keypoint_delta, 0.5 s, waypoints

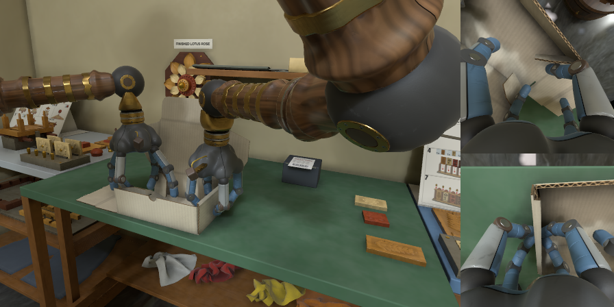R -25 335 655, 0 100 9, -35 -9 93, 10, tips 0 -16 170, 15 3 169, 5 14 170, -11 -5 169. L -230 314 724, 10 99 -4, -38 0 -92, 52, tips 0 37 179, 103 0 179, 0 -34 179, -100 0 180. Base. Camera 360, 1 27 96, 100 -4 0

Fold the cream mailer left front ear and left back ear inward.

R497510499497500509504502490t500509495i484497490m495482488r517505489 L371462552565483473574478479t500501500i477500500m500497500r521500499 B500500500
